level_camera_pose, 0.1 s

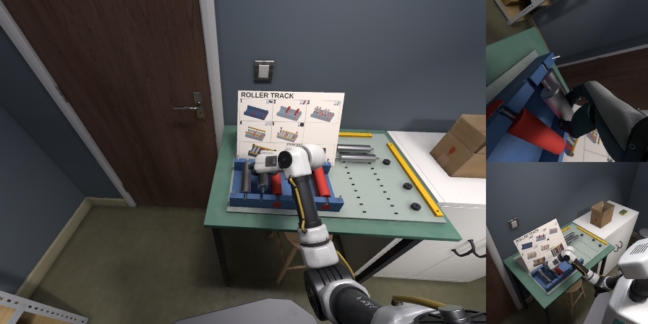R 73 556 505, 0 85 53, -100 -5 9, 29, tips 14 25 124, 23 69 125, 7 70 125, -10 43 56, -22 42 51. Base. Camera 653, 0 71 71, 100 0 0
R518639376500585553400495509029t500500500i500500500m500500500r500500500l500500500 B500500500

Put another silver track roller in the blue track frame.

R517641376498585553400494506014t503528490i499485496m499485495l501499501
